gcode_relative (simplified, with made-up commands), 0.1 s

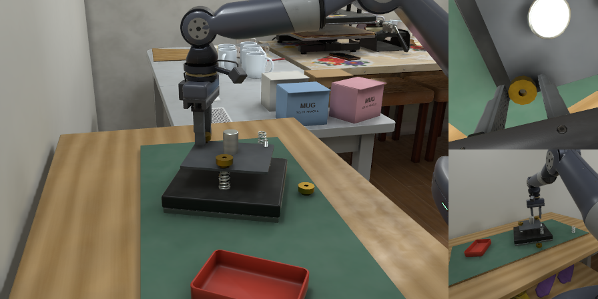R 678 100 109, -1 -1 -100, 4 100 -1, 39. Base. Camera 465 999 444, 17 -91 -37, -98 -18 0

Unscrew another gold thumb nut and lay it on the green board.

G91 G1 X-0.1 Y-0.1 Z0.0 A0.3 B-0.4 C-6.3 S46.4
